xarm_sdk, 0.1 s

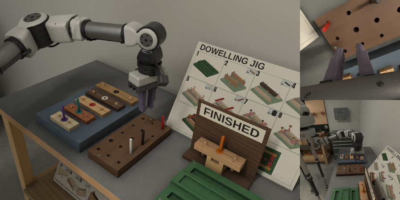R 671 -290 81, -1 2 -100, -95 32 1, 22. Base. Camera 44 -669 571, 73 43 -54, 53 -84 5
arm.set_servo_cartesian([670.9, -289.9, 80.9, 179.2, 0.6, -108.6])
arm.set_gripper_position(171)
base.move(0.0, 0.0, 0.0)

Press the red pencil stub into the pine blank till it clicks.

arm.set_servo_cartesian([687.6, -328.6, 75.9, 179.2, 0.1, -111.1])
base.move(0.0, 0.1, 0.0)
